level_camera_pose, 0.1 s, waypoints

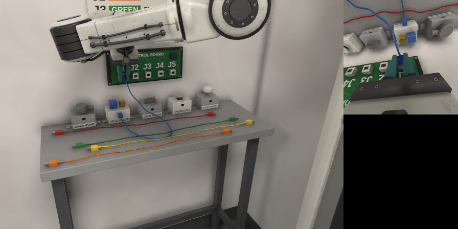R -184 335 1077, -13 94 32, -93 0 -37, 17. Base. Camera 1371, 1 42 91, 100 -2 0
R454584519487594532407500463017 B500500500

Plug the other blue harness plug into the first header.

R454583519487594532407500463028
